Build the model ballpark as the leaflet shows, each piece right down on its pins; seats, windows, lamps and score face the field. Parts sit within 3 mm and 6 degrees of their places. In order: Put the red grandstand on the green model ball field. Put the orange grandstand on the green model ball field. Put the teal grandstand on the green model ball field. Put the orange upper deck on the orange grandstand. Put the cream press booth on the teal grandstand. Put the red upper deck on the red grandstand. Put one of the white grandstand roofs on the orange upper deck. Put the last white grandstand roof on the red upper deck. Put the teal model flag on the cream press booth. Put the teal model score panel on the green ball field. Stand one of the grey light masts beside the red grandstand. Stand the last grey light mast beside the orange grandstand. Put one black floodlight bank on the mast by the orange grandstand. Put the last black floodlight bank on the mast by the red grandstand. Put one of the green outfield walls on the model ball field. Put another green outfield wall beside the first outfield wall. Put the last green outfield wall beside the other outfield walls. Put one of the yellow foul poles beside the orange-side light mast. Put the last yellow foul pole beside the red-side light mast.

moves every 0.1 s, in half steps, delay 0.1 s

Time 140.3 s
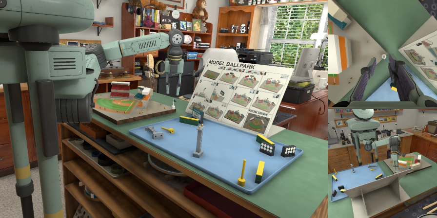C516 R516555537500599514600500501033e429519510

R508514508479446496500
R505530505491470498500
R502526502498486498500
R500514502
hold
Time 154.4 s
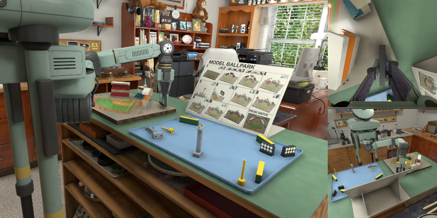C516 R505568544500600500596500530011e422526512

R500510500
R500512500
R500510500
hold
hold
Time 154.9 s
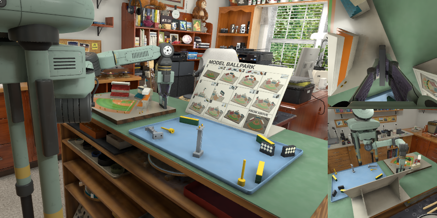C516 R505570544500600500596500530011e422527512

hold
R500504500500502500517
hold
R500502500
hold
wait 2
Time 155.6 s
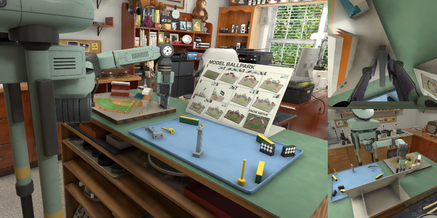C516 R505571544500600500596500529028e422528512

R500488500
R500464498
R504434483500502500500
R511410459500508500500
R519412428500514500500
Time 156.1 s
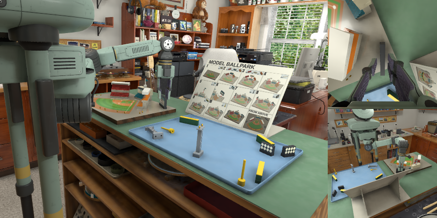C516 R505561542501600500596500528028e423524511

R525436398500518500500
R529466379500522502500
R531488372498524502500e516492499
R532496368498526500500e525496501
R534500366498526500500e531494501
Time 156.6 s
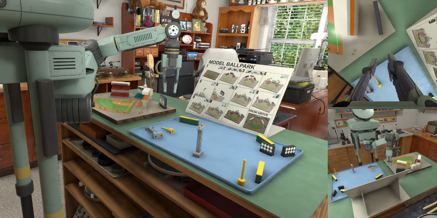C516 R512549513500600501600500509028e425515509

R532498368498524500500
R532498368498524500500
R532500368498524500500
R532500366498526500500
R532498368498526498500
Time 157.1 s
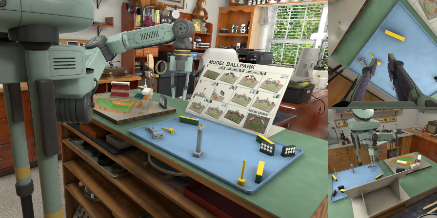C516 R521548475500600501599501484028e440509507

R533498370498524498500e580484482
R532498368498524500500e589482476
R533498370498524500500e601494474
R533500370498524500500e610508472
R531506372498524498500e608508462
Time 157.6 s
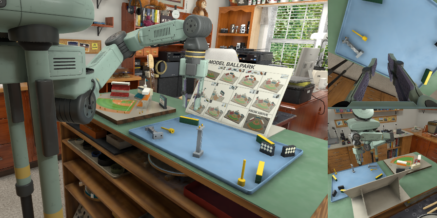C516 R528547444500600501594501465028e458506502

R526512394498520498500
R518518422498516500500
R511516457
R506510482498504498500
R503504495
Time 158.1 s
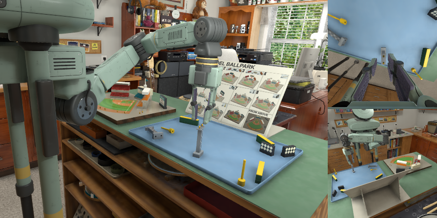C516 R533551423499600501588501453028e478506493

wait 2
R500500500
hold
R500510500
R500526500e510520506
R500546498e523550513
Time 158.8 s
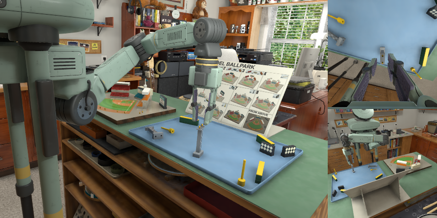C516 R533552423500600500588500452028e479508494

R502564498e524558515
R502572498
R500574500
R498562500
R498548500
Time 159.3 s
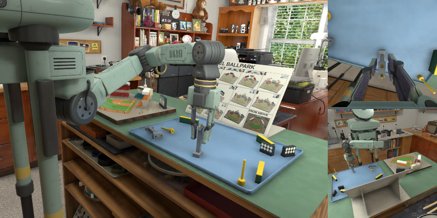C516 R534568423500600500588500452028e482517496

R500528500500500500500
R500514500
hold
hold
hold
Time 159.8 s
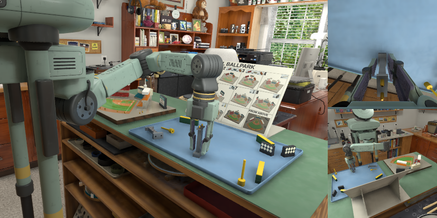C516 R533575423500600500588500452028e483520497

R500500500500500500480
hold
hold
hold
hold
hold
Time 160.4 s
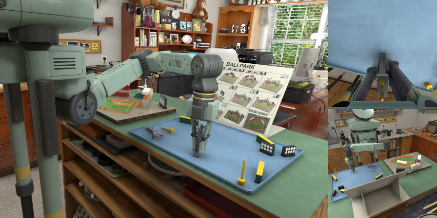C516 R533575423500600500588500452012e483520497

hold
R500500500500500500495
R498488502
R494466510
R478450531500504500500e465490518
R455448563500508500500e432500537
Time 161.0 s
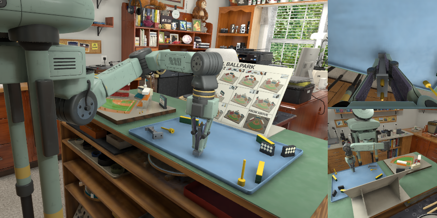C516 R533572423500600500588500452011e482519498

R435462588500510500500e403514552
R422478603500512502500e383522552
R418492610500514502500e358510544
R418498610500514502500e343498531
R418498610500514502500e341496514
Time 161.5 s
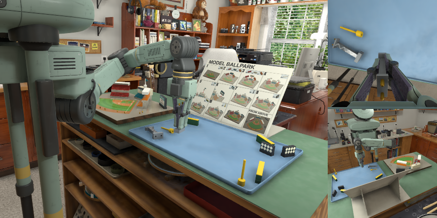C516 R517563446501600499583499444011e455522510

R418498610500514502500e342494498
R420500610502514502500e349500486
R418500610502512502500e357500472
R417500608500512502500e364498460
R419500608500514502500e379500455
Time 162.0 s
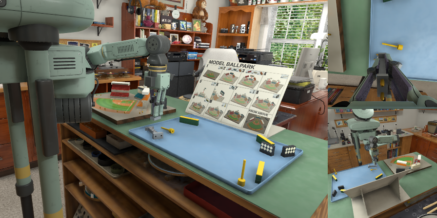C516 R495563475501600500575499434011e414522509

R420498610502514502500e392494448
R418500612502514502500e402490444
R418500612502514502500e421492448
R418498612502514500500e435506457
R418498612500512500500e450494458
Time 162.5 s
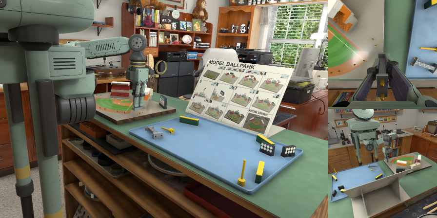C516 R472563506500600500566499425011e383522494

R416500613500512502500e462494465
R418500610502514502500e472500475
R420500610502514502500e481490480
R420500610502512502500e492492490
R418498612502512502500e498504500
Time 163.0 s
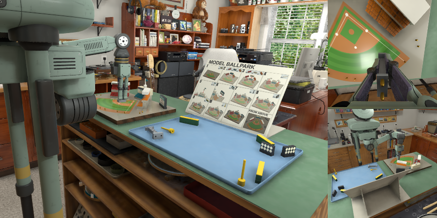C516 R453562532501600499557499418011e377521488

R420500612502514502500
R418502612502514502500
R420500610502514502500
R420500612502514502500
R422504609502512502500
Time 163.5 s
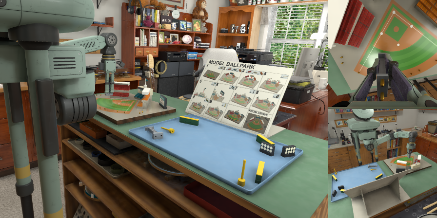C516 R432562561501600499547498412011e379523491

R423508607502512502500
R437514588504510501500
R455522563505508503500
R477522536
R491512516
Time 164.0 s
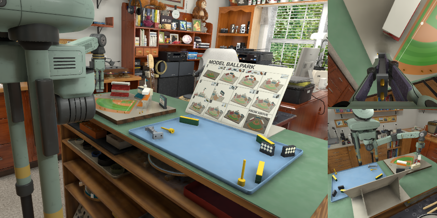C516 R414565585501600499538499408011e391525500

R497504507
hold
hold
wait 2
R502500500
R502504500
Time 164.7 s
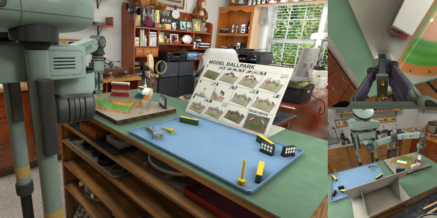C516 R413566587500600500538500407011e392526501

R502508498
R502512498
R502510500
R500510500
R500510500
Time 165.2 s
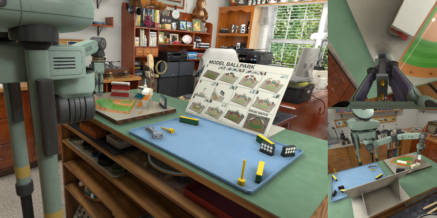C516 R414568587500600500538500407011e391527501

R500512500
R500510502
R502506500
R502502500
R500502500
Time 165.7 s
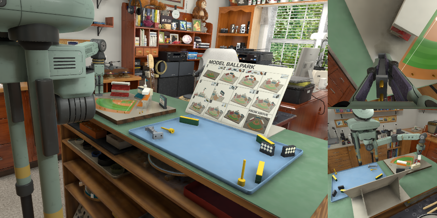C516 R414571587500600500538500407011e391528501

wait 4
R500500500
R500502500
hold
R500502500
hold
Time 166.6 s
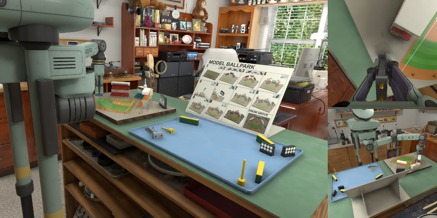C516 R413571587500600500538500407011e391528501

hold
R500500500500502500517
hold
hold
hold
hold
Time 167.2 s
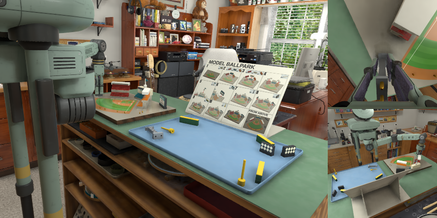C516 R413571587500600500537500407027e391528501

hold
R500490500
R500472500
R500438500
R500404500
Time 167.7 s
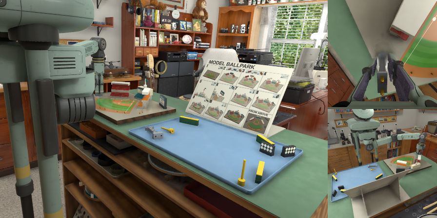C516 R414567587500600500537500407028e391527501

R502378498500498500500
R505370493498498500500
R517398476498490502500
R536450449497480505500
R546494429495474507500
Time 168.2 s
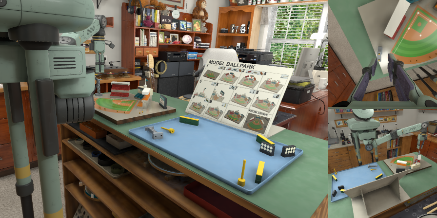C516 R417539581499600499544500410028e400512500

R557512414495468507500
R566520401495462507500
R567524397493462506500
R569526395491460506500
R567526397491460504500e479508488
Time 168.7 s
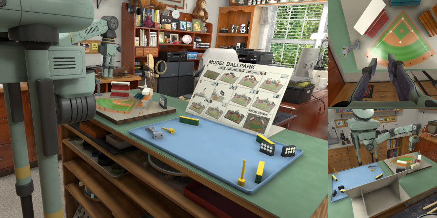C516 R434543557493600495570501429028e386511491

R569526397491462504500e484510491
R569526395489462505500
R569524397489460505500e496504499
R567524397490460502500
R569526397490462502500e498506502
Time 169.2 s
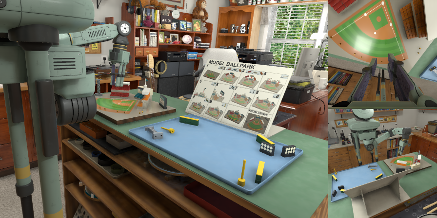C516 R450549532491599486589501454028e384511490

R569526397488462501500e503504505
R571526396488460501500e506506509
R569526397488460501500e510502508
R569524397488462501500e511510514
R571524394489462498500e514518519
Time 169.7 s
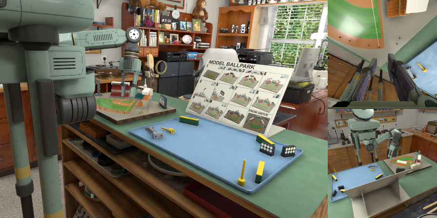C516 R467556506496597476599501486028e385511491

R569524397489460498500e516508515
R571526396489460498500e521514522
R571526396489460496500e524520527
R568528399489462496500e528534535
R565532404489464496500e531524530
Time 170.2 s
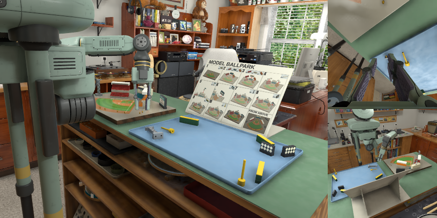C516 R486562479506595469598500521028e391514496

R551532425491472496500
R534530450493482495500
R517522474495490497500
hold
R502504498
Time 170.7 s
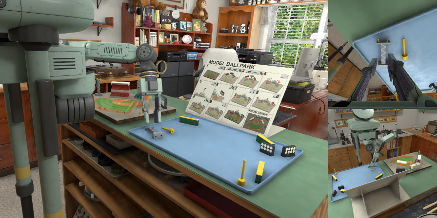C516 R495569465514593465593500538028e397516500

hold
R500500498
hold
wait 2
R503510497500498500500
R507520492500496500500
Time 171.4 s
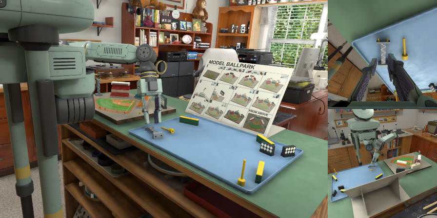C516 R495569465514593465592500538028e397516501

R510528488
R510530488
R506528490
R503518493
R501510496
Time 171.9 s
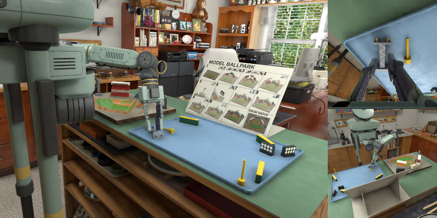C516 R497575462515593465592500540028e399517502

R502504498
R500502500500498500500
hold
hold
hold
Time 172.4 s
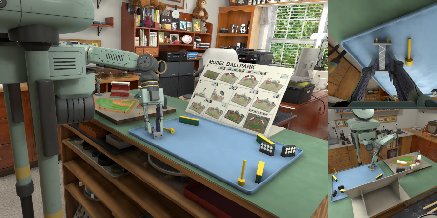C516 R497577462515593466591500540028e400517502

R500500500500500500480
hold
hold
hold
hold
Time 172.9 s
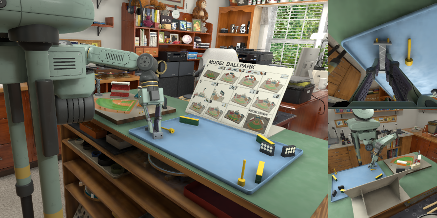C516 R497577462515593466591500540014e399517502

hold
hold
hold
R500496500
R500490500
R500476500
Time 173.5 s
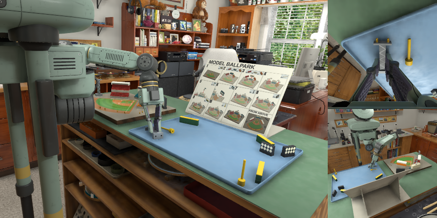C516 R497577462515593466591500540013e399517502

R500460500
R497452507502510502500
R492454518505526503500e514502509
R486464532509542502500
R482480539515552503500
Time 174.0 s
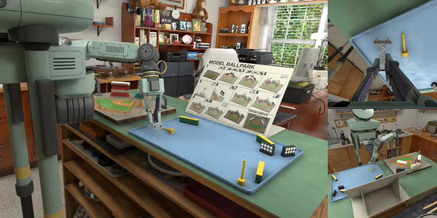C516 R496567463512593466595500533013e400515501

R481490543521556504500
R481494545527558502500
R481496545528558498500
R481496545532558495500
R481496545531556491500
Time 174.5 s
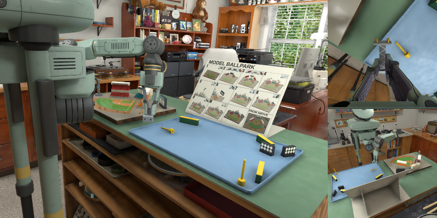C516 R491563474498598483599499483013e405516504

R483494545532556489500
R484494547531556485500
R484494547532558479500
R485494544529556475500e423546474
R485494544528556471500e412560464
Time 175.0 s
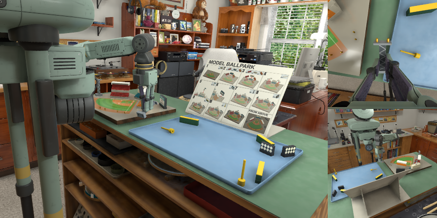C516 R487562486509599510577499437013e397523503

R485494542526556468500
R485494542523558464500
R485492544520558461500
R487492542515558458500
R486492540511556457500
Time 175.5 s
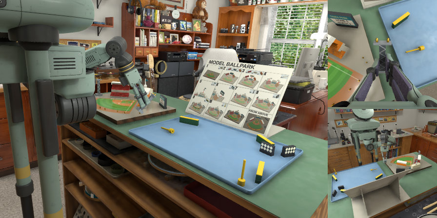C516 R483560499551585515530499405013e374560490

R486494540507556456500
R486492538502556452500
R486492538497556451500
R484496538493556450500
R484502538488556454500
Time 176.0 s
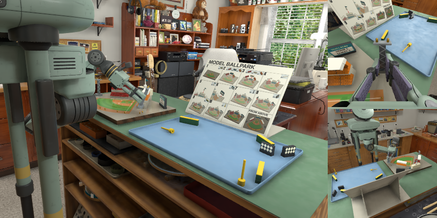C516 R479558509582554482479499402013e381592482

R488510529488546464500
R495520515493526479500
R499524504498510492500
R500522500500504498500
R500514500
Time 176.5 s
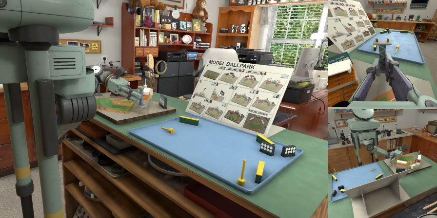C516 R477561514584533456453500412013e389600482

R500508500
hold
hold
hold
Re485488497
Re460466494
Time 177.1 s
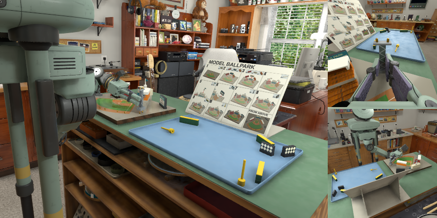C516 R477563515583533455453500412013e390601482

Re441448493
Re437438491
Re439430491
Re443424490
Re449420491
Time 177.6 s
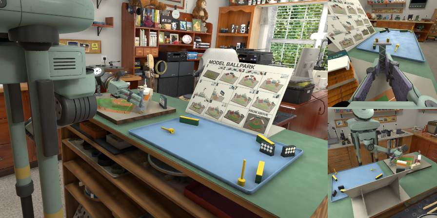C516 R477563514583533455453500412013e376587480

Re455418491
Re461414492
R500500500e468412493
Re474410493
Re480412494
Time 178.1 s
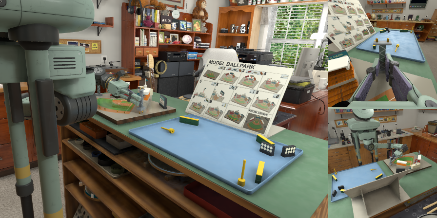C516 R477563514583533455453500412013e365565478

Re487410495
hold
Re497420495
hold
hold
